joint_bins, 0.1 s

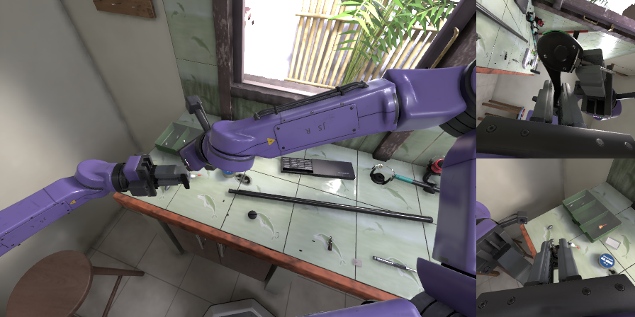R joints 124 27 67 121 49 50 61, 487 60 270, 60 48 -64, 63 -77 1, 13. L joints 61 65 104 111 154 58 -18, 436 71 240, -9 -100 -1, 13 -2 99, 14. Torso joints 707. Base. Head -9 50. Camera 126 -11 658, 63 -10 -77, -15 -99 0

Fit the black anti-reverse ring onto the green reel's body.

129 128 129 128 130 128 126 83 128 128 128 128 128 128 128 0 128 128 128 128 128 128
